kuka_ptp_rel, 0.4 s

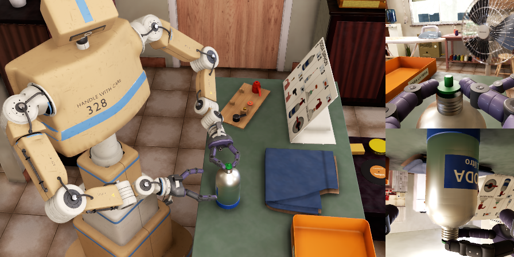R joints 55 20 -107 89 18 -17 -29, 439 62 134, 52 79 -34, -84 55 0, 110, tips 0 -64 146, 0 63 147. L joints 32 45 -81 95 31 7 139, 480 137 190, 74 -67 0, -67 -74 0, 19, tips 0 18 145, 0 -18 146. Torso joints 586. Base. Camera 1022 -728 1326, -45 57 -69, 80 60 -4

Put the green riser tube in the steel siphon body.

R: PTP_REL {A1 0.02, A2 -0.02, A3 0.02, A4 -0.09, A5 -0.05, A6 0.06, A7 0.07}
R: GRIP(110.5)
L: PTP_REL {A1 -0.09, A2 -0.23, A3 0.04, A4 -0.50, A5 0.01, A6 0.28, A7 0.08}
L: GRIP(4.9)
L: SET_thumb({thumb_x 0.0, thumb_y 8.4, thumb_z 4.0})
L: SET_index({index_x 0.0, index_y -12.3, index_z 6.9})
